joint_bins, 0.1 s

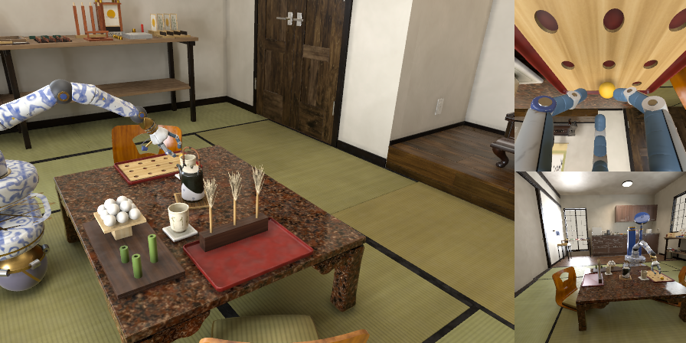R joints 9 61 14 62 -23 22 -48, 816 -24 402, 61 0 -80, 40 86 30, 45, tips 0 -31 147, 27 15 147, -27 15 147. Torso joints 45. Base. Camera 161 -1752 1099, 50 76 -40, 84 -54 2

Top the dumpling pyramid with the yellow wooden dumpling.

127 132 130 122 128 130 126 81 128 128 128 128 128 128 128 128 128 128 128 128 128
